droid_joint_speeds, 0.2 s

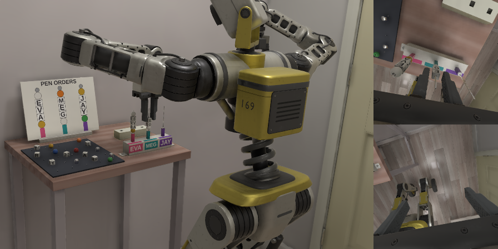R joints 110 72 -71 128 -59 115 -116, 278 -275 271, 0 0 -100, 0 -100 0, 110. L joints 102 34 -100 115 97 -83 87, 373 94 112, 0 0 -100, 13 -99 0, 25. Torso joints 378. Base. Camera -796 860 501, 75 -60 -28, -61 -79 6

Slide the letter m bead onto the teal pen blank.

[0.01, -0.01, 0.01, -0.01, 0.02, 0.01, 0.00, 0.00, 0.21, 0.00, 0.01, -0.02, 0.21, -0.05, -0.04, 0.77, -0.006, 0.000, 0.000, 0.00]
